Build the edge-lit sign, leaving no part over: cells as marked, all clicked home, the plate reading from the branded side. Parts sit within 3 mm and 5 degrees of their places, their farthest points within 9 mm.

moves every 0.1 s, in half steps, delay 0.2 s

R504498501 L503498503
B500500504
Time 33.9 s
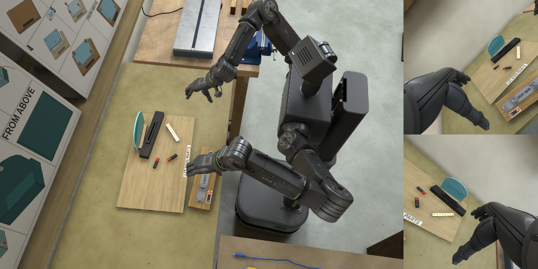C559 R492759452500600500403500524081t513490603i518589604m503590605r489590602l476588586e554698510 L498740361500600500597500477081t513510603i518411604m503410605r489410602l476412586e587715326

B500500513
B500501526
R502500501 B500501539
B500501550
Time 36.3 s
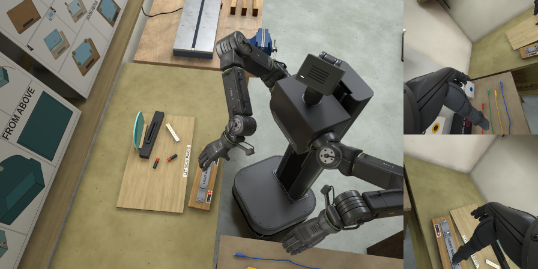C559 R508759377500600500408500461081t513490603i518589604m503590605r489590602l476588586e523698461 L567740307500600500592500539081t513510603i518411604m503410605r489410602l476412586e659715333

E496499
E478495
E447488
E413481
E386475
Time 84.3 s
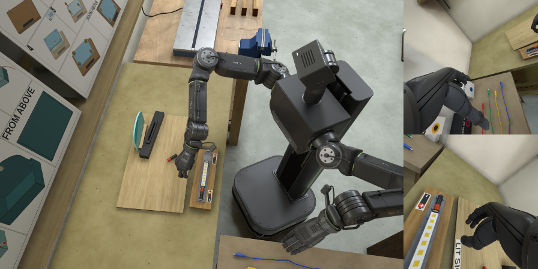C559 R479797388501600502451502413025t512521604i520558605m505558605r492534555l482533550e498734481 L567740307500600500592500539081t513510603i518411604m503410605r489410602l476412586e659716333

R446506575496390500500
R450508573496392500500e493552478
R454514568496398500500e493534452
R465522552498420500500
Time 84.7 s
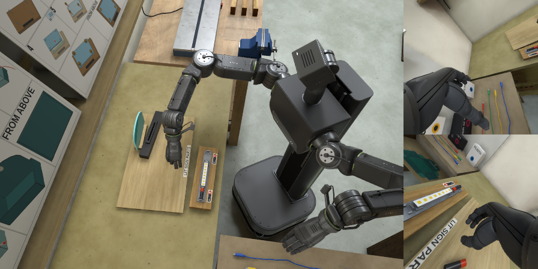C559 R469798401500600502510502401025t512521604i520558605m505558605r492534555l482533550e496748489 L567740308500600500592500539081t513510603i518411604m503410605r489410602l476412586e659716333

R478530535500444500500
R491528520
R497518510
hold
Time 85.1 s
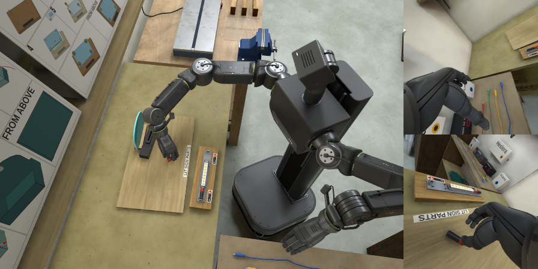C559 R462801410500600499553499415025t512521604i520558605m505558605r492534555l482533550e496753483 L567740308500600500592500539081t513510603i518411604m503410605r489410602l476412586e659716333

hold
hold
hold
hold
R502500500
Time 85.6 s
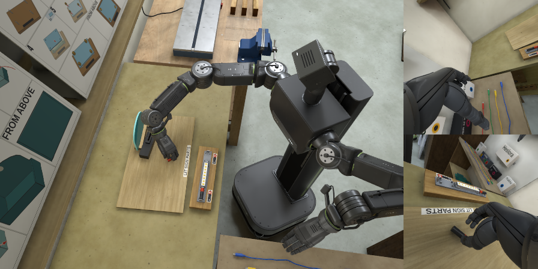C559 R461804411500600500560500420025t512521604i520558605m505558605r492534555l482533550e496755481 L567740308500600500592500539081t513510603i518411604m503410605r489410602l476412586e659716333

hold
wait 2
R502510502
R502522502498498500500
R502532502
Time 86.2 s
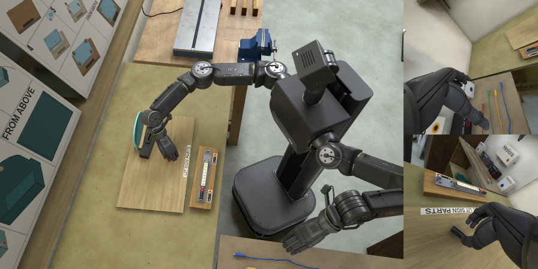C559 R461804411500600500560500420025t512521604i520558605m505558605r492534555l482533550e496755481 L567740308500600500592500539081t513510603i518411604m503410605r489410602l476412586e659716333

R502534502t500503500i500498500m500497500
R502528502t500505500i500495500m500495500
R502518502t500505500m500495500
Rt500504500i500495500m500494500
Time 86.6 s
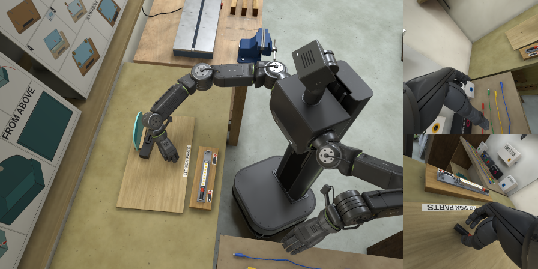C559 R461809411500600500561500421024t512521604i520558605m505557606r492534555l482533550e496757480 L567740308500600500592500539081t513510603i518411604m503410605r489410602l476412586e659716333

R502504502t500504500i500495500m500494500
Rt500504500i500495500m500494500
Rt500499500i500495500m500499499
Rt500502500i500499500m500498499
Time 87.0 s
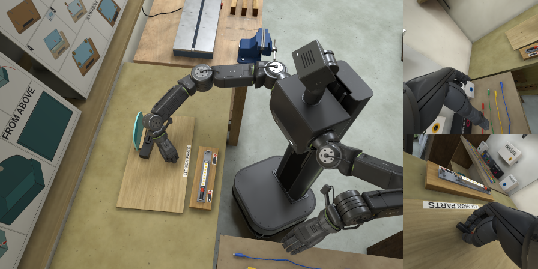C559 R462811411500600500561500421012t513526605i520551605m505550606r492534555l482533550e496759480 L567740308500600500592500539081t513510603i518411604m503410605r489410602l476412586e659716333

R500500502t501508498i499498499m500496498r500500499l501500499
Rt501514496i499496498m500494498r500500497l501500498
Rt502515495i499495498m500493497
R504488502500502500500t501515495i499494498m499492497l501500498
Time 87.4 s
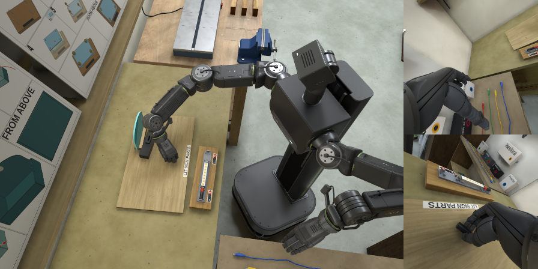C559 R461811411500600500561500421011t513526605i520550605m505549605r492534555l482533549e496759480 L567740308500600500592500539081t513510603i518411604m503410605r489410602l476412586e659716333

R506470502500506502500r500500498l500500498
R514454503500524502500t501513496i499493498r500500498
R528450504498550504500r500500498l500500498e506460576 Le498500498
R544458504498574504500e513452599
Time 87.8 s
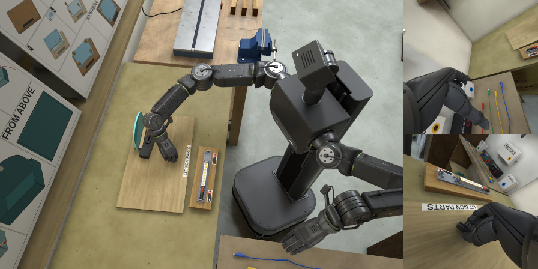C559 R462809411500600500559500419009t513528604i520550605m505549606r492534552l483533547e496758481 L567740307500600500592499539081t513510603i518411604m503410605r489410602l476412586e659716333

R556470505496588504500r500500498l500501498e520444603
R560480503496596504500e523438585
R562486501496598504500e525430563
R564488499498598504500r500501498l500501499
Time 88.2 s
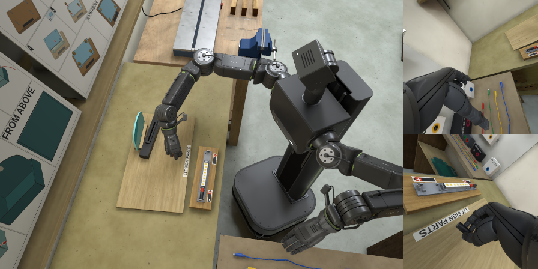C559 R468802411496600501521502402009t513527604i520549605m505549606r492534550l482533545e497750495 L567739308500600500592500539081t513510603i518411604m503410605r489410602l476412586e659716333

R566488500498598504500
R564488500498600504500
R560488499498600506500
R556488499500602506500r499501499l500501499
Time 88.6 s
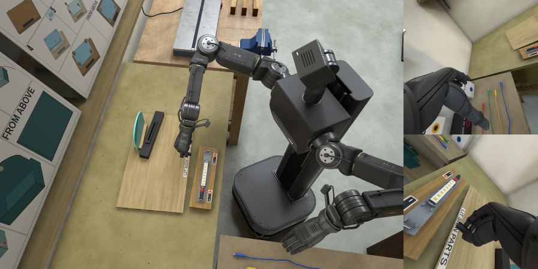C559 R477801411495600503472502404009t513527604i520549605m505549606r492535548l482534544e501738503 L567740308501600500592499539081t513510603i518411604m503410605r489410602l476412586e659716333

R554488499502602506500e490468421
R554488497504602506500e498442392
R556488499504602504500e515412369
R556490499506600504500e534398356
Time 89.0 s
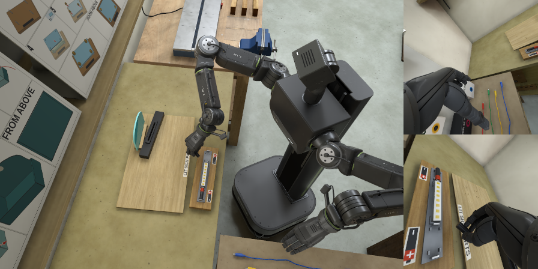C559 R488799411495600507419500441009t513527604i520549605m505549606r491536547l482535543e500734496 L567740308501600500592499539081t513510603i518411604m503410605r489410602l476412586e659716333

R554496503508596502500e550402355
R544506502508582502500e553424373
R530518504504558500500e545450400
R516522503502534500500e530474434
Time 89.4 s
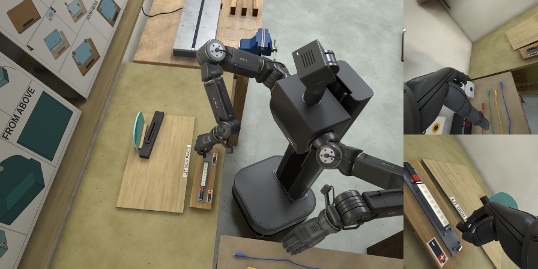C559 R496799411498599511401500486009t513527604i520549605m505549606r491536547l481536543e504719474 L567740307501600500592499540081t513510603i518411604m503410605r489410602l476412586e659716333

R506518504e516490463
R502510502e505500482
R502504502
hold
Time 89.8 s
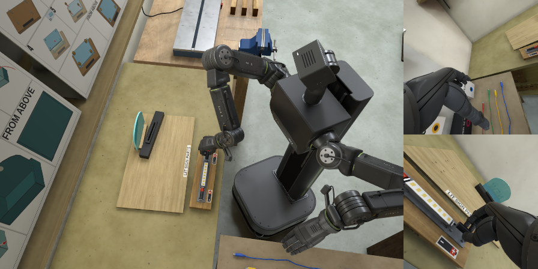C559 R500802411501599513401499513009t513527604i520549605m505549606r491536547l481536543e510712461 L567740307500600500592499540081t513510603i518411604m503410605r489410602l476412586e659715333

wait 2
R500506502502496498500t501518493i498491496m500491495r500501500
R500512502502494498500t501520492
R500514498502494498500i498490496m500490495
R500510496500496500500
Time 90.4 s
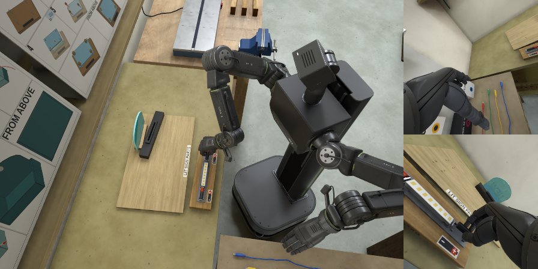C559 R500802411501599514401500512009t513527604i520549605m505548606r491536547l481536543e510712461 L567740307500600500592500539081t513510603i518411604m503410605r489410602l476412586e659715333

R500508498488498501500
R500508504474500503500
R502510508470500502500
R502512508474500503500
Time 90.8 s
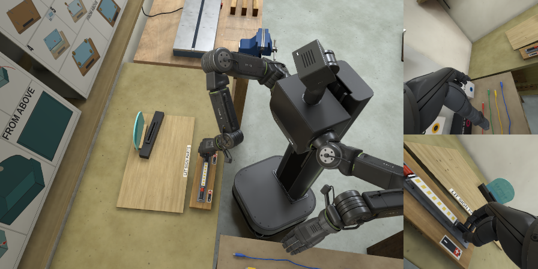C559 R500805410501599513400500509008t512528604i520549605m505549606r491536547l482536542e509714460 L567740307500600500592499539081t513510603i518411604m503410605r489410602l476412586e659715333

R502512506
R502514504
R502516504
hold
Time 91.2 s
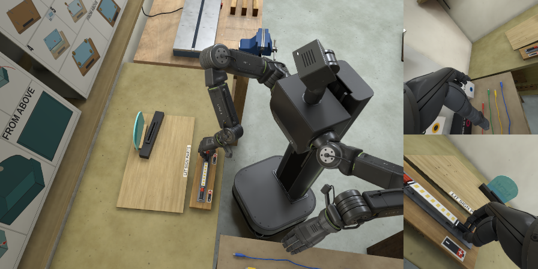C559 R500806411500600498400500510008t512528604i520548605m505549606r491536547l482536542e507715466 L567740308500600500592500539081t513510603i518411604m503410605r489410602l476412586e659715333

R502514502
hold
hold
hold
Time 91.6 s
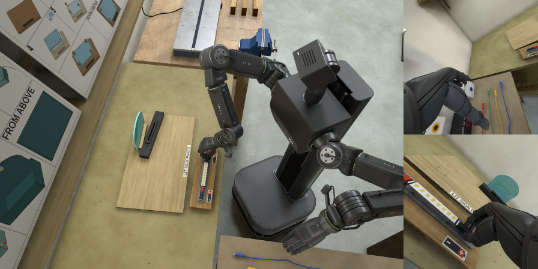C559 R500807411500600497400500510009t512527604i520549605m505548605r491536547l482536542e507716466 L567740308500600500592500539081t513510603i518411604m503410605r489410602l476412586e659715333

R502504502t501510497i499495498m500495498
R502500502t500499500i500499500m500499500
R502498502i500501500m500501500
R502496502t500499500i500502500m500502500
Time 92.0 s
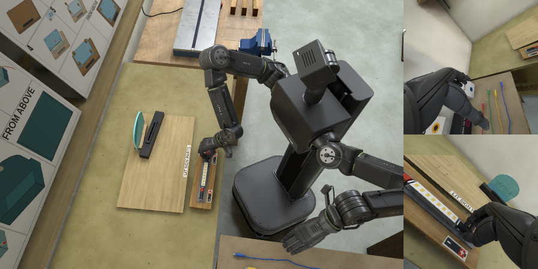C559 R500807411500600497400500510009t512527604i520549605m505549605r491536547l482536542e507716465 L567740308500600500592500539081t513510603i518411604m503410605r489410602l476412586e659715333

Rt500498500i500502500m500502500
R502490504t500497500i500503500m500503500
R498472506t500492500i500508500m500509500r500499503l500499503e509480513
R489454511498500500500i500509500m500510500e514470529
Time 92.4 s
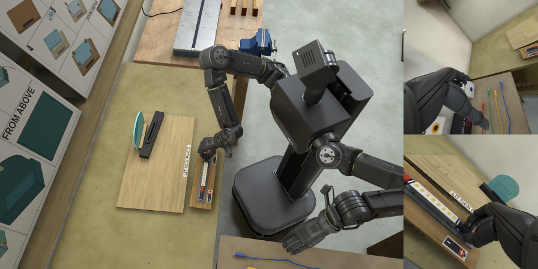C559 R500807411500600498400500510013t512525604i521551605m506551606r491536547l482536542e507716466 L567740307500600500592499539081t513510603i518411604m503410605r489410602l476412586e659716333

R464446530494502500500m500507500r500498506l501497504
R433450550490504501500t500501500i499501500m500501500r500500503l500499503
R408464571486506501500t500496500i499505500m500504500r500501503
R391478582484508503500t500490500i500510500m500510500r500500502l500500502
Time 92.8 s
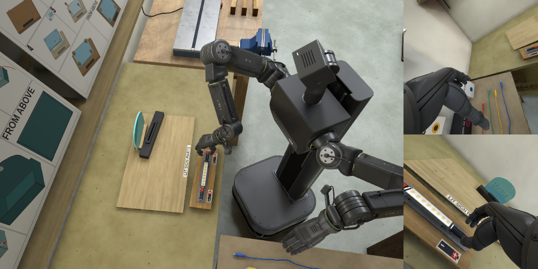C559 R499802411500600497400500510028t512518604i521559605m506559606r491535550l481534545e509712470 L567740307500600500592499539081t513510603i518411604m503410605r489410602l476412586e659716333

R387488586482508503500i500511500m500511500r500500502e486560641
R385492588482508503500e488588648
R383496590482508503500r500500501l501500501e494606642
R381496592482508505500r500499501e507600623
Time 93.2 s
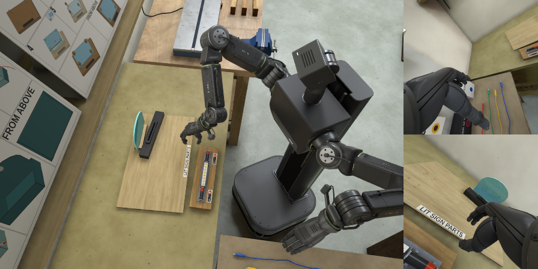C559 R481796424499599488401501513045t512511604i520568605m506568606r491535554l481533548e507715492 L567740308500600500592500539081t513510603i518411604m503410605r489410602l476412586e659716333

R383496592484508505500e515590601
R385496592484508505500l500500501
R387498588484508505500
R391502582484508507500e516548545
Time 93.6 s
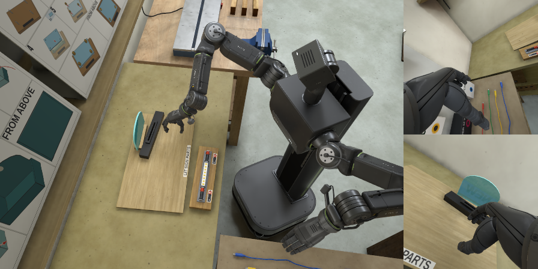C559 R464795436498598478401501517051t512508604i520571605m506571606r492534555l482533549e508731514 L567740308500600500592500539081t513510603i518411604m503410605r489410602l476412586e659716333

R416514564488506505500e508544529
R444524543492504504500e501532512
R473524521
R490516507
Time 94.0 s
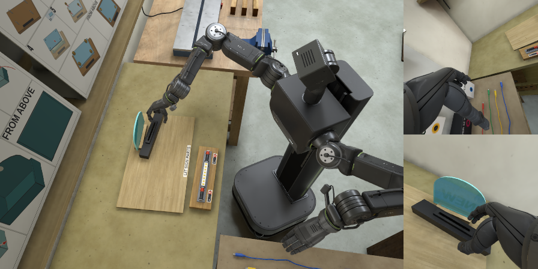C559 R443796452494595469402501521051t512508604i520571605m506571606r492534555l482533550e510740522 L567739308500600500592500539081t513510603i518411604m503410605r489410602l476412586e659716333

hold
hold
hold
hold
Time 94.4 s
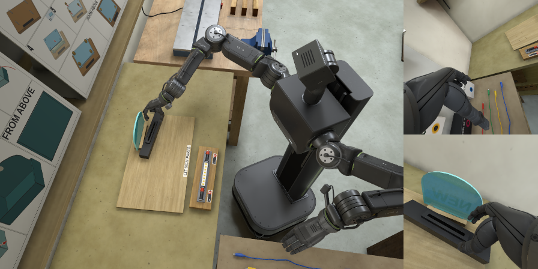C559 R439799454493594468403500522051t512508604i520571605m506571606r492534555l482533550e510742523 L567740308500600500592500539081t513510603i518411604m503410605r489410602l476412586e659716333

hold
hold
R502498498
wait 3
R502514502498500500500
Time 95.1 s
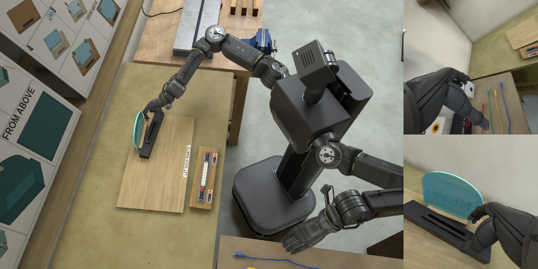C559 R439799454493594468403500522051t512508604i520571605m506571606r492534555l482533550e510742523 L567740308500600500592500539081t513510603i518411604m503410605r489410602l476412586e659716333

R502530502
R502544502498502502500
R502548502498502502500t500504500i500497500m500497500
R502540500t500506500i500495500m500495500
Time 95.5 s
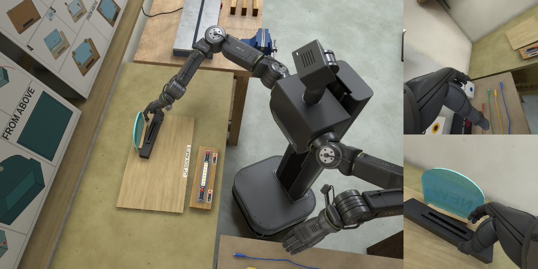C559 R439802454493594467403501522051t512508604i520571605m506571606r492534555l482533550e510743523 L567740308500600500592500539081t513510603i518411604m503410605r489410602l476412586e659716333

R502528500i500495500m500495500
R502514500t500505500i500495500m500495500
Rt500504500i500495500m500494500
Rt500499500i500498500m500497500
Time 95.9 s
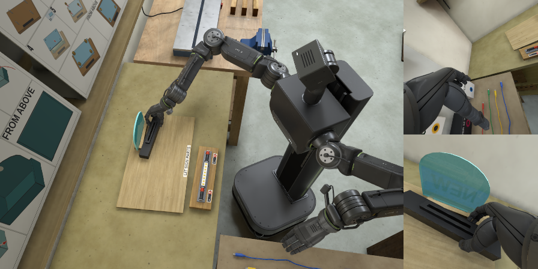C559 R439809454492594466403500523041t512513604i520566605m506567606r492534555l482533550e509746522 L567740308500600500592500539081t513510603i518411604m503410605r489410602l476412586e659716333

Rt500506500i500498500m500497499l500500499
Rt501514498i499495499m499495498r500500498l501500498
Rt501520496i499492498m499493497
Rr500500498l501500498
Rt501519496i499490499m500490498r500500498l501500498
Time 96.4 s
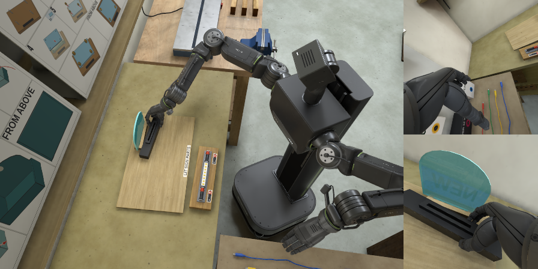C559 R439809454492594466403500523039t513513605i520564605m506564605r492534555l482533550e509746522 L567740308500600500592500539081t513510603i518411604m503410605r489410602l476412586e659716333

Rr500500498
R502496502r500500498l500500498
R506480498r500500498l500500498
R513462491
R536450472500498500500r500500498l500500498e502476498
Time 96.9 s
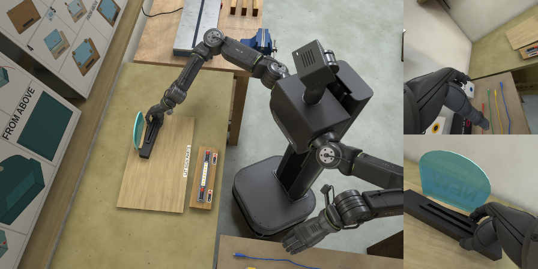C559 R439809454492594466403500523037t512515604i520564606m505564605r492534551l482533546e509746522 L567740308500600500592500539081t513510603i518411604m503410605r489410602l476412586e659716333

R559452451
R582460432500496500500
R595472419500496500500r500501498l500501499
R601482413498494500500e482482465
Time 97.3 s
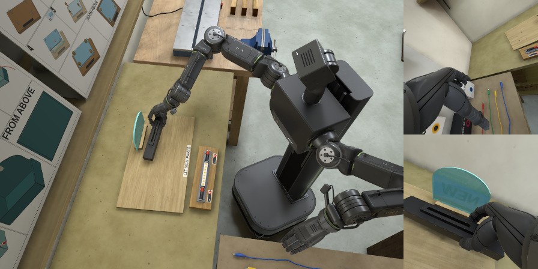C559 R446802448492594466403500523037t512515604i520564606m505564605r492534549l482533544e510743522 L567739308501600500592499539081t513510603i518411604m503410605r489410602l476412586e659716333

R603488411e477480453
R603490411498496500500e473478442
R603488411500496500500e470480430
R603488411500494500500e470474420
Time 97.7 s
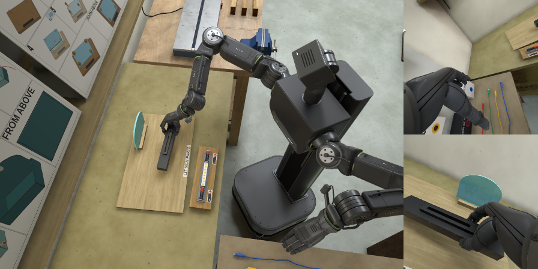C559 R462799434493594466402500520037t512515604i520564606m505564605r492535548l482534543e507740517 L567740308501600500592499539081t513510603i518411604m503410605r489410602l476412586e659716333

R605488412e475456405
R605490412498494498500e486430387
R603490413e497418374
R599494415500496500500e507418368
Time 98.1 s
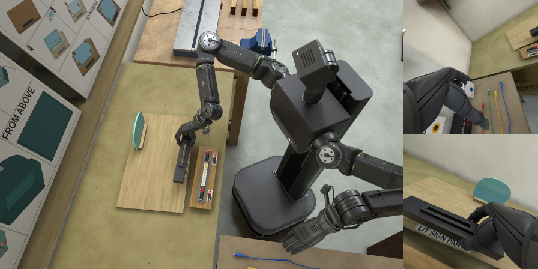C559 R479797419493594466402499518037t512515604i520564606m505564605r492535548l482534543e502736504 L567740308501600500592499540081t513510603i518411604m503410605r489410602l476412586e659716333

R592500423500496500500e515434371
R569512444
R544522466
R521522487
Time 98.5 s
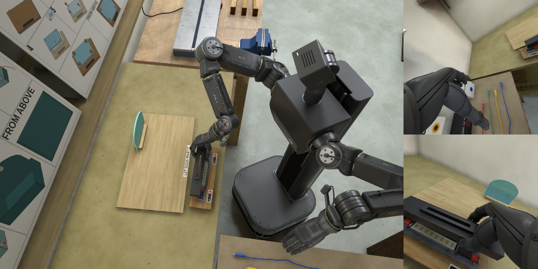C559 R495796404494594465401499515037t512515604i520564606m505564605r492535548l482534543e502723483 L567740307500600500592499540081t513510603i518411604m503410605r489410602l476412586e659716333

R508516498
hold
hold
hold
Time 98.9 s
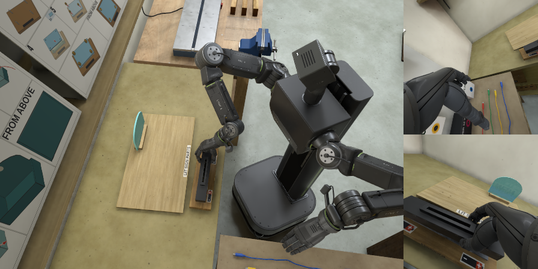C559 R499800401494594465401500515037t512515604i520564606m505564605r492535548l482534543e502722474 L567740308501600500592499539081t513510603i518411604m503410605r489410602l476412586e659716333

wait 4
R500498504
hold
R500498506
hold
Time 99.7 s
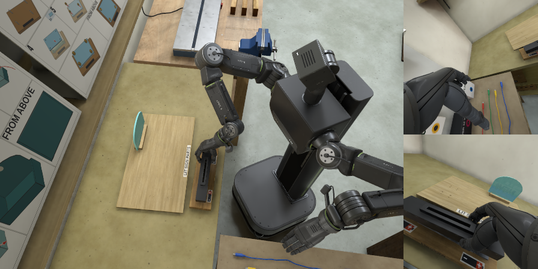C559 R499800401494594465401500515037t512515604i520564606m505564605r492535548l482534543e502723474 L567740307500600500592499539081t513510603i518411604m503410605r489410602l476412586e659716333

hold
hold
hold
R504500502488500501500
R504502504478500505500
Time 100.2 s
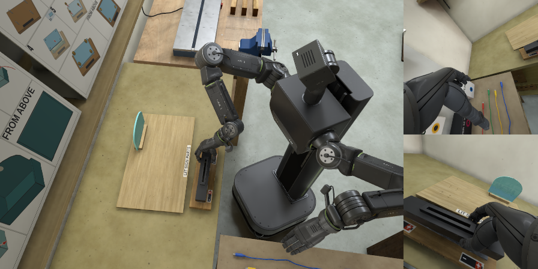C559 R499800402494594465401500515037t512515604i520564606m505564605r492535548l482534543e502723475 L567740307500600500592500539081t513510603i518411604m503410605r489410602l476412586e659716333

R504504504478500503500
R504506504
R502510502
R502514502
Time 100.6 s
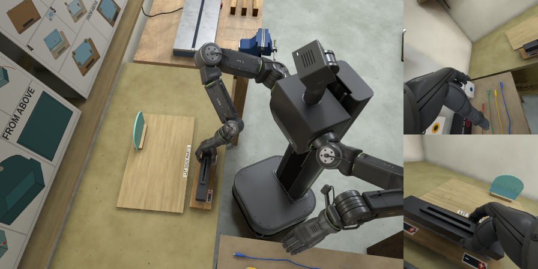C559 R499801402493590456401500515037t512515604i520564606m505564605r492535548l482534543e501725477 L567740308500600500592500539081t513510603i518411604m503410605r489410602l476412586e659716333

R502516502e499506490
R502516502
R502514502
R502514504
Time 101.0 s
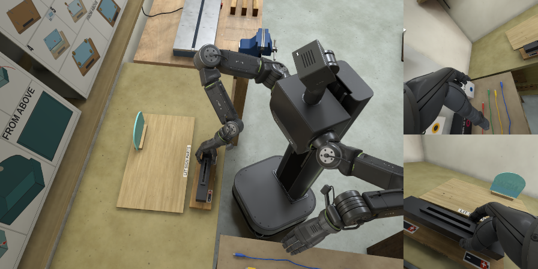C559 R499803401493589455401500515037t512515604i520564606m505564605r492535548l482534543e500727477 L567740307500600500592499539081t513510603i518411604m503410605r489410602l476412586e659716333

R502512502
R500510502
hold
R502504502
